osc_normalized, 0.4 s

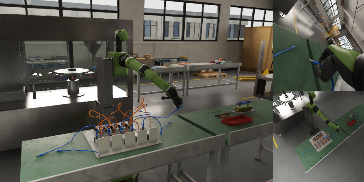R 306 -688 1050, 34 -17 -92, 72 68 14, 0, tips 18 37 106, 18 56 108, 7 45 63, -10 43 56. Base. Camera -812 -2067 1629, 44 86 -24, 89 -46 1

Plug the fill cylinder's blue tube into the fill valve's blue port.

[0.027, -0.060, 0.225, -0.231, -0.159, 0.361, 1.00, 0.000, 0.000, 0.000, 0.000, 0.000, 0.000, 0.000, 0.000, 0.000, 0.000, 0.000, 0.000, 0.000, 0.000, 0.000]
